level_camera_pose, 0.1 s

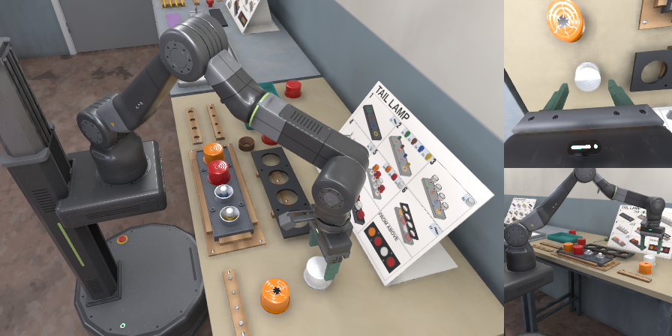R 150 680 439, 0 100 0, -24 0 97, 76. Base. Camera 760, 0 69 73, 100 0 0
R537670360500600500476500597076 B500500500

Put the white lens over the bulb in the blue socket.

R538674360500600500476500597076
